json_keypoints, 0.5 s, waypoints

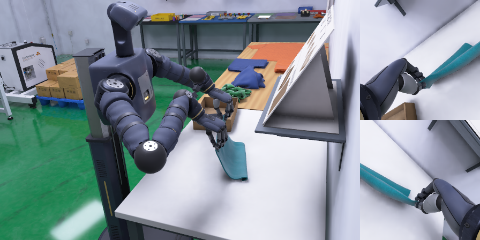R 433 -145 961, 7 0 -100, 100 1 7, 1, tips 14 36 125, 21 52 126, 4 52 126, -13 47 122, -27 49 109. L 434 97 961, 7 0 -100, -99 8 -7, 3, tips 16 -35 125, 22 -53 126, 4 -53 126, -13 -47 122, -27 -49 110. Base. Camera 573 -1215 1575, -23 88 -42, 97 22 -8
{"right": {"points": [423.8, -144.9, 1081.1, 422.2, -144.6, 960.7, 443.1, -144.5, 962.2], "thumb": [13.7, 36.2, 125.3], "index": [20.6, 52.5, 126.2], "middle": [4.2, 51.8, 126.2], "ring": [-12.7, 47.2, 121.9], "little": [-27.1, 48.8, 109.2]}, "left": {"points": [426.0, 97.0, 1080.9, 422.9, 98.0, 960.4, 445.5, 96.2, 961.9], "thumb": [16.0, -35.1, 124.8], "index": [21.6, -52.6, 125.9], "middle": [4.0, -52.9, 126.4], "ring": [-12.7, -47.1, 122.1], "little": [-27.2, -48.7, 109.5]}, "base": [0.0, 0.0, 0.000]}

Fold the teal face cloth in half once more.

{"right": {"points": [438.8, -144.9, 1117.4, 454.7, -144.9, 998.0, 474.3, -144.8, 1002.3], "thumb": [16.3, 50.7, 120.7], "index": [19.9, 42.9, 123.1], "middle": [4.5, 47.3, 124.3], "ring": [-12.7, 47.2, 122.0]}, "left": {"points": [441.2, 96.9, 1116.8, 456.4, 97.5, 997.3, 475.9, 95.9, 1001.5], "thumb": [16.3, -47.9, 120.1], "index": [20.6, -44.1, 122.7], "middle": [4.7, -47.3, 123.7], "ring": [-12.7, -47.0, 122.1], "little": [-27.1, -48.6, 109.5]}, "base": [0.1, 0.0, 0.000]}
